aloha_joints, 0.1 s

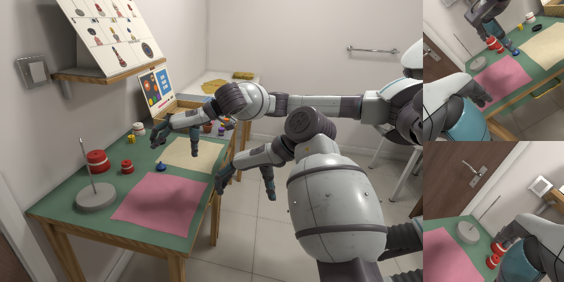R joints 112 23 -67 99 33 -77 47, 875 77 957, 34 -2 -94, 89 34 31, 119, tips 21 -14 152, 30 130 154, 6 130 154. L joints 90 52 -39 137 53 -105 60, 615 193 929, 0 0 -100, -100 0 0, 119, tips 22 14 152, 30 -130 154, 6 -130 154. Torso joints 285. Base. Camera 611 691 1359, 19 -85 -49, -97 -24 3
[1.571, 0.907, -0.675, 2.390, 0.928, -1.840, 1.055, 1.00, 0.022, 0.014, 0.152, 0.030, -0.130, 0.154, 0.006, -0.130, 0.154, 1.959, 0.403, -1.177, 1.735, 0.581, -1.341, 0.825, 1.00, 0.021, -0.014, 0.152, 0.030, 0.130, 0.154, 0.006, 0.130, 0.154, 0.285, 0.000, 0.000, 0.000]

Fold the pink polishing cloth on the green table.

[1.572, 0.908, -0.674, 2.390, 0.929, -1.840, 1.055, 1.00, 0.022, 0.014, 0.152, 0.030, -0.130, 0.154, 0.006, -0.130, 0.154, 1.988, 0.381, -1.182, 1.703, 0.673, -1.467, 0.937, 1.00, 0.021, -0.014, 0.152, 0.030, 0.130, 0.154, 0.006, 0.130, 0.155, 0.284, 0.000, 0.000, 0.000]
